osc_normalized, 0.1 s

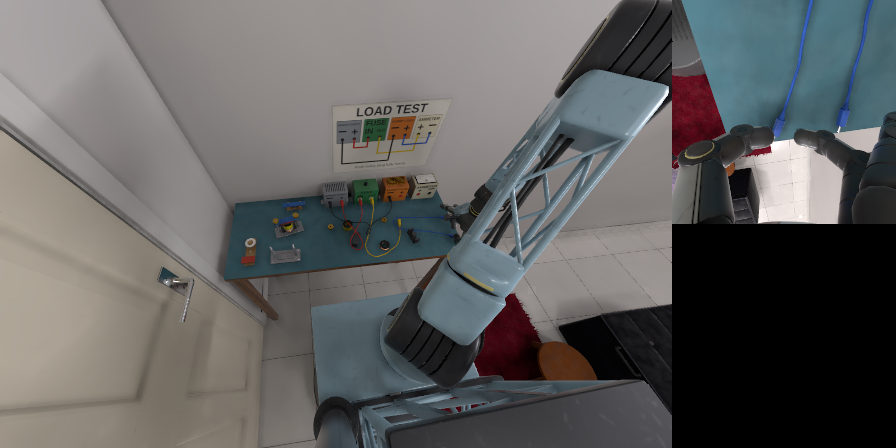R 454 -382 830, 12 -2 -99, 98 -16 12, 23, tips 0 -24 158, 30 125 157, 0 22 160, -30 123 159. Camera 12 194 1664, 55 -8 -83, -15 -99 0

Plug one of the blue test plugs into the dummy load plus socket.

[0.000, 0.000, -0.020, 0.000, 0.000, 0.000, 0.70, 0.000, 0.000, 0.000, 0.000, 0.000, 0.000, 0.000, 0.000, 0.000, 0.000, 0.000, 0.000]
